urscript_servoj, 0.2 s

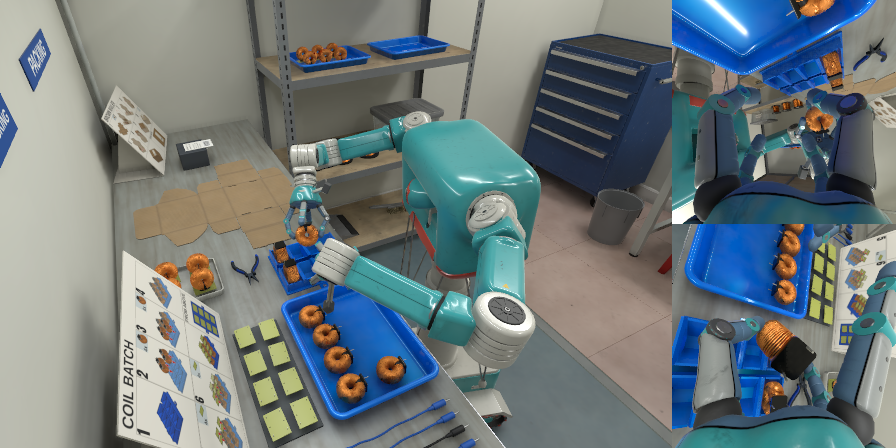R joints 76 24 -44 95 -100 70 -93, 469 92 955, 9 72 -69, 99 -16 -5, 55, tips 0 -35 123, 98 0 107, 0 33 123, -98 0 107. L joints 62 83 -44 108 -45 72 64, 419 242 968, -7 -73 -68, 86 30 -41, 68, tips 0 41 123, 41 0 123, 0 -41 123, -41 0 123. Torso joints 327. Base. Camera 510 957 1604, -11 -81 -58, -99 15 -2
servoj([1.3258, 0.4189, -0.7723, 1.6538, -1.7493, 1.2189, -1.6173]) # right
rq_move(144) # right
set_thumb([0.000, -0.035, 0.123]) # right
set_index([0.098, 0.000, 0.107]) # right
set_middle([0.000, 0.033, 0.123]) # right
set_ring([-0.098, 0.000, 0.107]) # right
servoj([1.0742, 1.4429, -0.7651, 1.8817, -0.7865, 1.2516, 1.1248]) # left
rq_move(117) # left
set_thumb([0.000, 0.041, 0.123]) # left
set_index([0.041, 0.000, 0.123]) # left
set_middle([0.000, -0.041, 0.123]) # left
set_ring([-0.041, 0.000, 0.123]) # left
set_torso([0.327])
set_base([0.000, 0.000, 0.0000])

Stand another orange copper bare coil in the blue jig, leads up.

servoj([1.3471, 0.4543, -0.7927, 1.7251, -1.8563, 1.2902, -1.3326]) # right
rq_move(174) # right
set_thumb([0.000, -0.011, 0.114]) # right
set_index([0.099, 0.000, 0.106]) # right
set_middle([0.000, 0.000, 0.108]) # right
set_ring([-0.098, 0.000, 0.106]) # right
servoj([1.0689, 1.4828, -0.7615, 1.8838, -0.8433, 1.3997, 0.9313]) # left
set_thumb([0.000, 0.040, 0.123]) # left
set_base([0.000, 0.000, 0.0002])
